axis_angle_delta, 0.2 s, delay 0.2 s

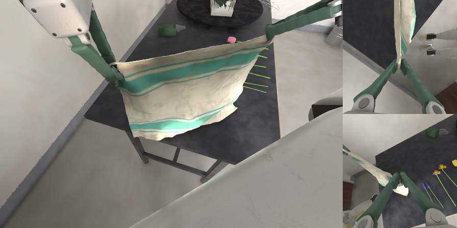R 428 -449 293, 58 52 -63, 54 -82 -19, 2. L 462 -33 290, 8 -13 -99, -95 30 -12, 2. Camera 190 -32 505, 49 -25 -84, -45 -89 0

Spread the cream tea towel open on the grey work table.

right position: 7.2 -0.7 -5.8; rotation: -0.07 0.38 -0.92 16.1; gripper: 0.0
left position: 7.2 -0.7 -5.6; rotation: 0.06 -0.68 -0.73 13.3; gripper: 0.0
